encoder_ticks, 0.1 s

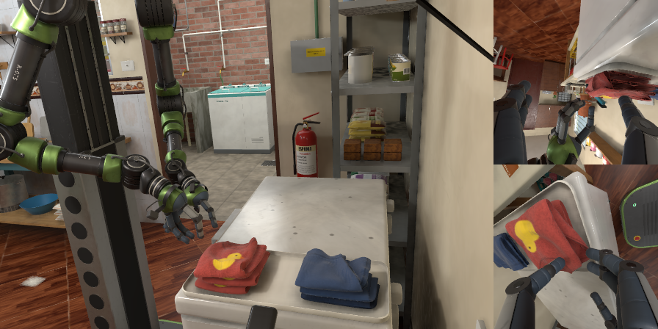R joints -27 -39 113 -66 -34 -91, 331 -179 106, 41 5 -91, -89 26 -38, 31, tips 0 -25 145, 12 23 147, -12 24 147. L joints -62 -28 89 -99 -29 3, 267 -73 77, 23 -85 -47, 96 26 0, 126, tips 0 75 145, 12 -74 147, -12 -74 147. Torso joints 838. Base. Camera 808 -1018 598, -32 90 -30, 95 31 -9
1746,1599,3332,1294,1667,1016,31,0,-25,145,12,23,147,-12,24,147,1347,1731,3061,924,1722,2081,126,0,75,145,12,-74,147,-12,-74,147,838,0,0,2048

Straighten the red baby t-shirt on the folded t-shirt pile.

1744,1605,3326,1290,1667,1017,32,0,-25,145,12,24,147,-12,24,147,1347,1731,3061,924,1722,2082,126,0,75,146,12,-74,147,-12,-74,147,838,0,0,2048
